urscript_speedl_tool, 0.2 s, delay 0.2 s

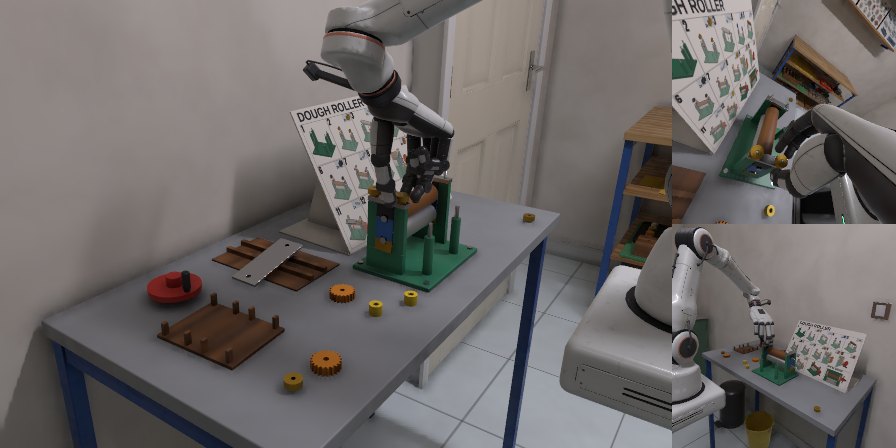R 113 331 957, 0 100 -1, 75 0 66, 28, tips 21 42 177, 33 91 178, 9 91 178, -14 57 94, -31 56 85. Base. Camera 496, 0 38 93, 100 -1 0

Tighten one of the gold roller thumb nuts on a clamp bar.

speedl(in_tool([0.000, -0.003, -0.002, -0.01, 0.01, -1.25]), a=5)
rq_move(218)
set_thumb([0.001, 0.025, 0.000])
set_index([0.000, -0.016, -0.001])
set_middle([0.000, -0.027, 0.000])
set_ring([0.000, 0.000, 0.000])
set_little([0.000, 0.000, 0.000])
set_base([0.000, 0.000, 0.00])
